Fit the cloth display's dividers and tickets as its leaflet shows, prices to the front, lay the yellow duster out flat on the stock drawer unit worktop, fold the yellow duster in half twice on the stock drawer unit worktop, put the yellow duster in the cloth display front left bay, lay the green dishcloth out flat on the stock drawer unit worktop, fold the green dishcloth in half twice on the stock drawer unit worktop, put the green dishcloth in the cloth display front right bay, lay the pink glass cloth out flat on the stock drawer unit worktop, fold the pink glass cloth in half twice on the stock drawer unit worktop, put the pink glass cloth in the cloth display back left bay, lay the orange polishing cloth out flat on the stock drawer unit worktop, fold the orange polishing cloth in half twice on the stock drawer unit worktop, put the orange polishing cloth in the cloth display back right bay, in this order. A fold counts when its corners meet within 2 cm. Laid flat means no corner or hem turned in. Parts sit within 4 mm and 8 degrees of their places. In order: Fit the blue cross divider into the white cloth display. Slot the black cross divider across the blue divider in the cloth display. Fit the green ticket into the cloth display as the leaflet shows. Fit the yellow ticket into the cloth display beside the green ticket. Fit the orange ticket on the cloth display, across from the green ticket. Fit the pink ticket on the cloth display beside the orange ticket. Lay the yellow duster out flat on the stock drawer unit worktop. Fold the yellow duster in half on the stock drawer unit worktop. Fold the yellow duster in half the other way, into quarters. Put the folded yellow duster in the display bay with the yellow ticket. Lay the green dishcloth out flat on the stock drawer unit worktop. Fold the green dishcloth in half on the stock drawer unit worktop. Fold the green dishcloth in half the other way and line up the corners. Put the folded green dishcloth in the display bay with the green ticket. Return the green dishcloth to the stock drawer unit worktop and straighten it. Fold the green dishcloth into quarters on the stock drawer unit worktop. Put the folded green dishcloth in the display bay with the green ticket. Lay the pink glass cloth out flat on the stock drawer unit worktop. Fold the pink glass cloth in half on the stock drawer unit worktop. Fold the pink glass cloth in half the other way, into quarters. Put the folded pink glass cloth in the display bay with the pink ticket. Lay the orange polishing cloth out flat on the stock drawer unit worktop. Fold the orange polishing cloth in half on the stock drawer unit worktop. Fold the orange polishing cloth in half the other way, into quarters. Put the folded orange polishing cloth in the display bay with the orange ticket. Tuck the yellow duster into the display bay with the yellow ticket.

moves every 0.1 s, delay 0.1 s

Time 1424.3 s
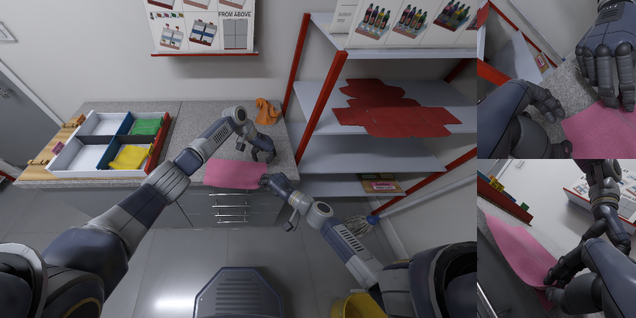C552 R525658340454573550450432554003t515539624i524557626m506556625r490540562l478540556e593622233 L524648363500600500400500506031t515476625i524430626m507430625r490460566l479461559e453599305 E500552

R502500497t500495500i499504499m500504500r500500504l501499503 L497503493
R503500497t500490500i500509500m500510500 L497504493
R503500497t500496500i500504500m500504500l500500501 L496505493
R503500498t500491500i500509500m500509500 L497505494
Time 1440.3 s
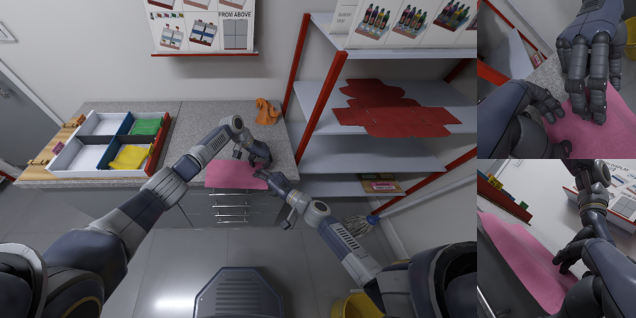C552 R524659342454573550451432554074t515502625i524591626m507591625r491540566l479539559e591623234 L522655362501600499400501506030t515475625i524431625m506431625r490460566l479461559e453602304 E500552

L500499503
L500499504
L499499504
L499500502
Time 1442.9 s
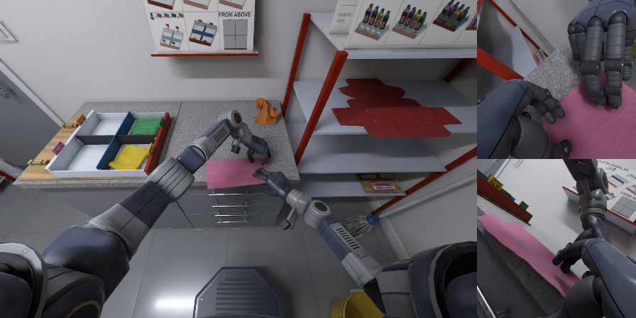C552 R524659342454573550451432554074t515502625i524591626m507591625r491540566l479539559e591623235 L520655368501600499400501506029t515475625i524431625m506431625r490460566l479461559e458595308 E500552

L497501502
L498502501m501499501
L498502500
hold
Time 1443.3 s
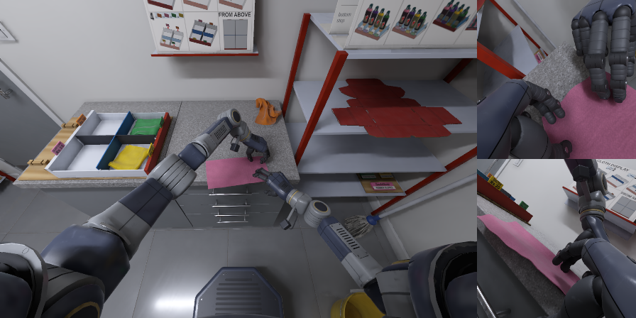C552 R524659342454573550451432554074t515502625i524591626m507591625r491540566l479539559e591623235 L520655370501600499400501507030t515476625i524431625m507431625r490460566l479461559e459594308 E500552

hold
hold
L498495499
L497488498501499500500m499499501
L492483496501497499500m499500500
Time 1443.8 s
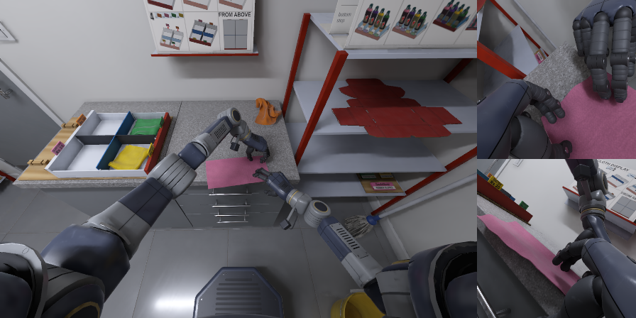C552 R524659342454573550451432554074t515502625i524591626m507591625r491540566l479539559e591623234 L519653370501600500400501506031t515476625i524431625m507430626r490460566l479461559e457595308 E500552

L485481493500495499500
R499499498 L480481491500493498500m500501499
L478482490500492497500
L477483489500492497500
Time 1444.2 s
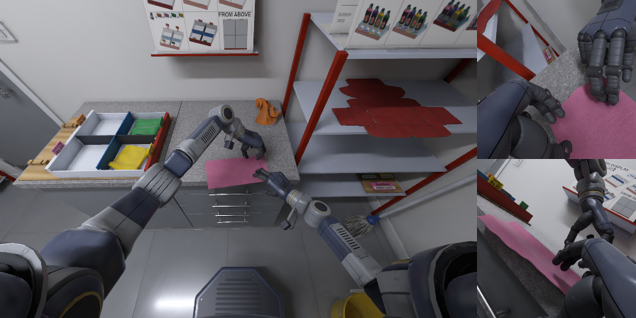C552 R524659342454573550451432554074t515502625i524591626m507591625r491540566l479539559e591623234 L513646367503600501400503498030t515476625i524431625m506431625r490460566l479461559e448601305 E500552

L477485490500493497500
L476490491500493498500
L474494493500492498500
L472497494500492499500
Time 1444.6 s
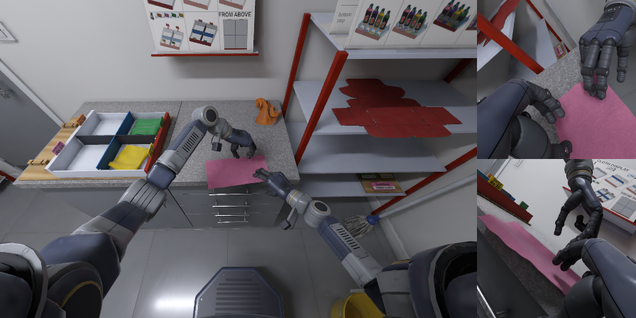C552 R524659342454573550451432554074t515502625i524591626m507591625r491540566l479539559e591623234 L502641363507600502402508484030t515476625i524431625m506431625r490460566l479461559e436610296 E500552

L471499495500492499500e482510486
L472500495500492499500
L473500495500492499500
L478500496500493499500
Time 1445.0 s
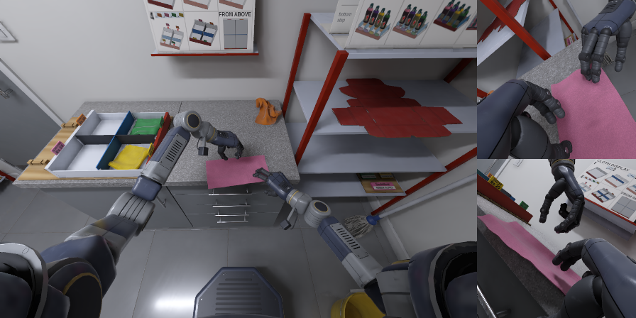C552 R524659342454573550451432554074t515502625i524591626m507591625r491540566l479539559e591623234 L490640361509600503404509472030t515476625i524431625m506431625r490460566l479461559e429615289 E500552

L485499498500495499500
L493499499
L498500499
hold
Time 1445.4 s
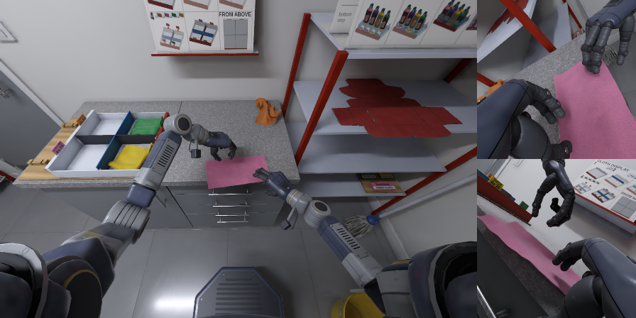C552 R524659342454573550451432554074t515502625i524591626m507591625r491540566l479539559e591623234 L486640361510599504406510468030t515476625i524431625m506431625r490460566l479461559e428616287 E500552

hold
R502500500i500501500 L497501498
R505500501 L494504498499500501500
R507499502t500505500i500498500m500497500 L492507499499500502500
R509500502t500501500m500499500 L490508499499500503500
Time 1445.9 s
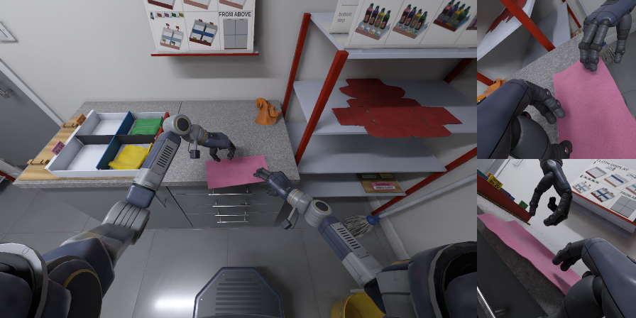C552 R525659343454573550451432554074t515502625i524592626m507591625r491540566l479539559e592623235 L484642361509600503406509468030t515476625i524431625m506431625r490460566l479461559e427616286 E500552

R511500503t500505500m500497500 L489509498
R511500503t500499500m499500500e506497505 L489509498500500502500
R510500503e506496505 L489509499500500503500
R510500503m500501500e503498504 L489509499499500503500
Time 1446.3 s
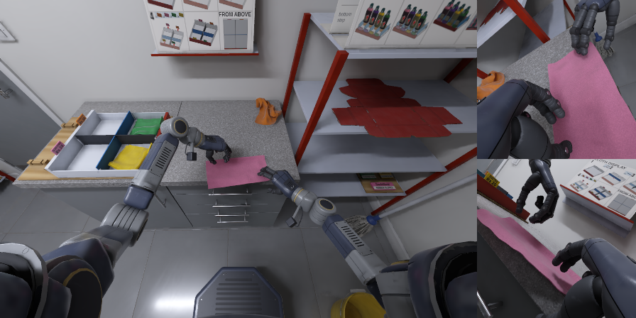C552 R529659344454573550451432554068t515506625i524590626m506589625r491540566l479539559e593622235 L480645361505600502406506468030t515476625i524431625m506431625r490460566l479461559e426617285 E500552

R506502501e499501502 L491511498
R502505500e496503501 L494512498
R500506499e495503501 L495513498
R500506499e495503501 L495513498
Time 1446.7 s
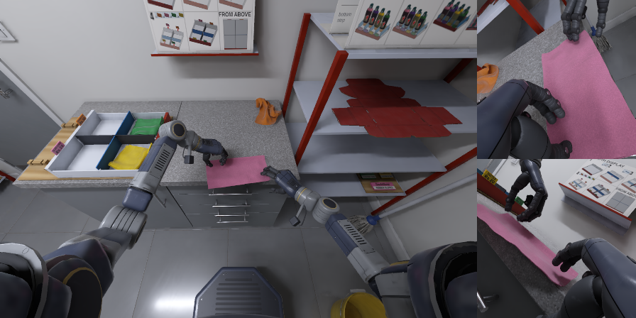C552 R532660345454573550451432554071t515504625i524590626m506589625r491540566l479539559e593622236 L476650360503600501405503468030t515476625i524431625m506431625r490460566l479461559e426618284 E500552

R500505499e496503501 L496510498
R500504499e497502501 L498506498
Re499501501
L499500499
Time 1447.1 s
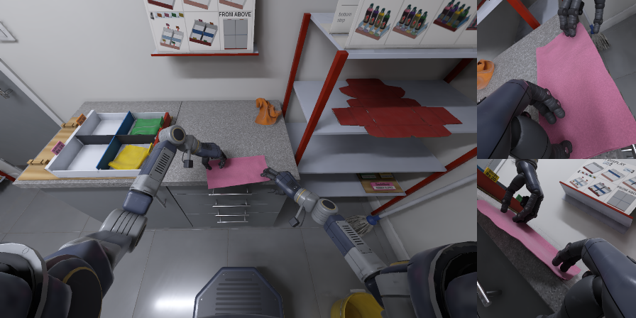C552 R532663345454573550451432554071t515504625i524590626m506590625r491540566l479539559e591623236 L474655360503600501405503468030t515476624i524431625m506431625r490460566l479461559e426619282 E500552

hold
Lt501500500
L500500499
R500500499
R500501499 L500501499
R500501499
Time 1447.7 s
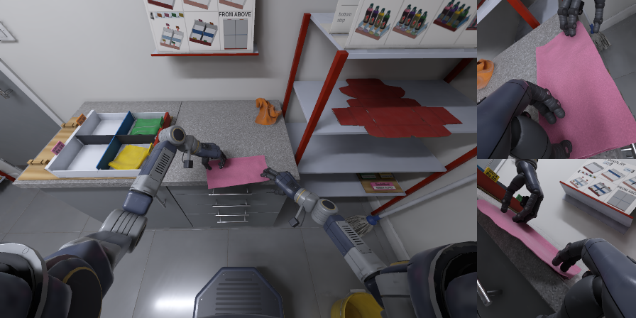C552 R532663345454573550451432554071t515504625i524590626m506590625r491540566l479539559e591623236 L474655360503600501405503468030t515476624i524431625m506431625r490460566l479461559e426619282 E500552

R500502499i500499500m500499500
L500501499
hold
R499501498i500498500 L500502500
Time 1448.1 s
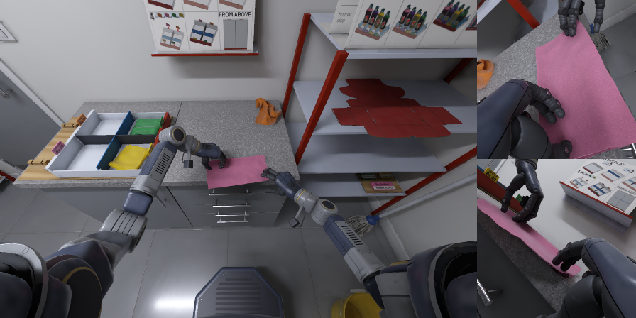C552 R532663345454573551451432554072t515504625i524591626m506591625r491540566l479539559e591624236 L474655360503600501405503468030t515476624i524431625m506431625r490460566l479461559e426619282 E500552

R499501497m500498500 L500501501
R499501495i500497500m500497500 L501501502
R500501494 L501501504
R500501493 L501501504t499500500
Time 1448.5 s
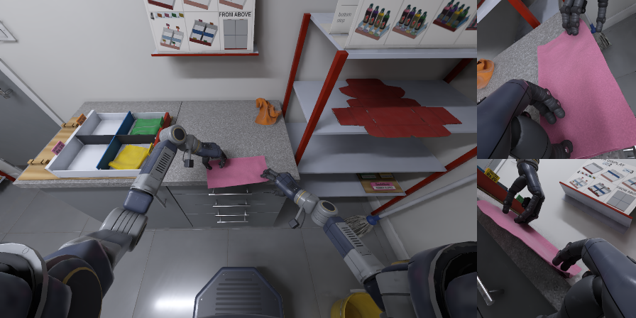C552 R532663344454573551451432554072t515504625i524590625m506591625r491540566l479539559e590624235 L475655361503600501405503468030t516476624i524431625m506431625r490460566l479461559e426618284 E500552

R500501493 L502501504
R500502493i499497500m500497500 L502501504
R499501493m500496500 L501501504
R499501493 L501501504
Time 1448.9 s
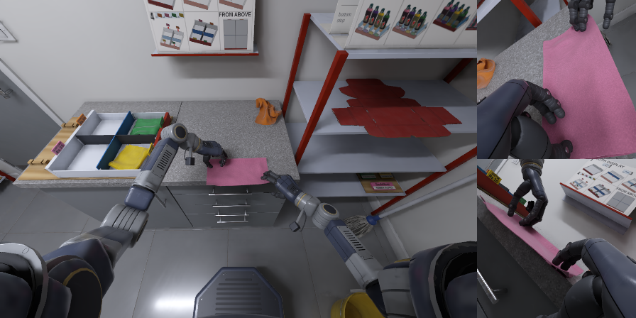C552 R532663341454573551451431554071t515504625i523590625m506590625r491540566l479539559e590623232 L475655363503600501405503468030t516476624i524431625m506431625r490460566l479461559e427617285 E500552

R500502494i500497500 L501501503t498499500
R500502494 L501501503
R500501495 L501501503
R500501497 L501501501t499500500
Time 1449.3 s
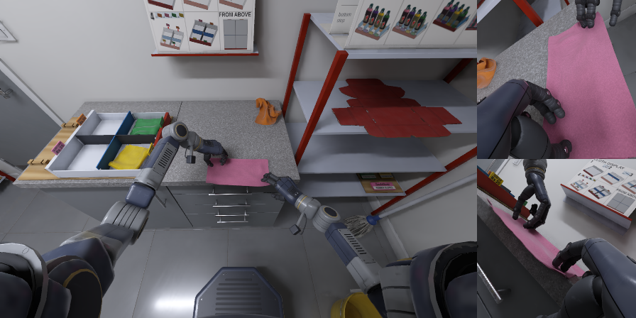C552 R532663339454573551451431554070t515504625i523588625m506590625r491540566l479539559e590623230 L476655365503600501405503468029t514475624i524431625m506431625r490460566l479461559e427616287 E500552

hold
Ri501499500
Rm500496500 Lt500501500
Ri501500500 L500500499
R500499499i500501500 L500494499
R500496499499499499500t500499500i499499500m500498500 L501488499500501499500
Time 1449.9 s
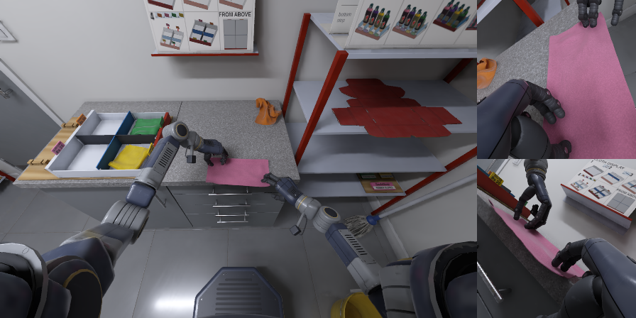C552 R532663339454573551451432554070t515504625i524587625m506590625r491540566l479539559e590623230 L476655365503600501405503468030t514476624i524431625m506431625r490460566l479461559e427616287 E500552

R499493500t500501500i499501500m500497500 L507484499500502499500t501500500
R497491501t500503500i500499500m500497500 L515483498501503499500m500499500
R494493503t500504500i500497500 L522485498501504499500
R491496505t500502500i500497500 L526488498500504499500
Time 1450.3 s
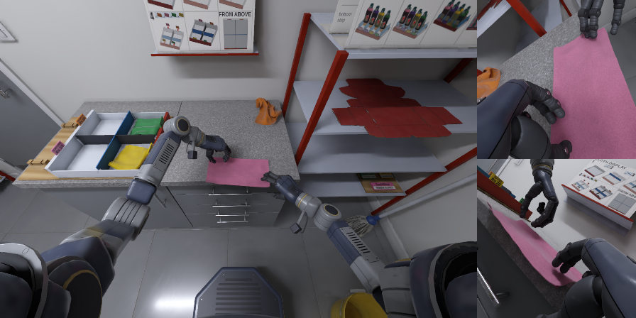C552 R531660340454574550450433554065t515506625i524587625m506586625r491540566l479539559e593621232 L482648365504600502404504472030t515476624i524431625m506430625r490460566l479461559e428614289 E500552

R490497506t500502500m500498500 L527490497500504499500
R491497505t500509499i500495500m500494499r499501498l500500498 L527490497500504499500t500501500i500499500
R492498503t500501500i500498500m500499500r499500500l501500500 L527490497500504499500
R495498502t500508500i500496500m500496500r500500499l500500499 L526490497501504499500
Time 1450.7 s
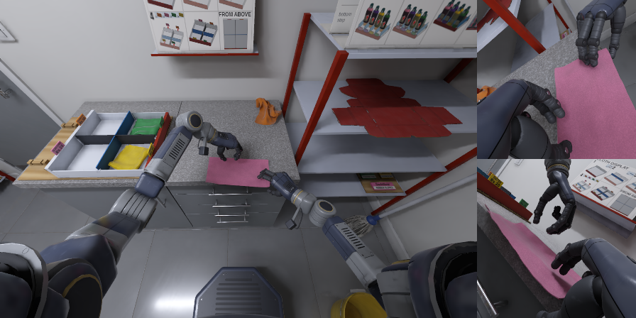C552 R527659342454574550450433554055t515512624i524582625m506582625r490540564l479539558e593622235 L494644364505600501403505478031t515476624i524430625m506430625r490460566l479461559e433612294 E500552

R497499501t500497500i500502500m500502500r500500502l500500501 L526491498501504499500
Rt500498500m500502500r500500501 L526493498500505499500
L527499499500507500500
L527505500500508501500
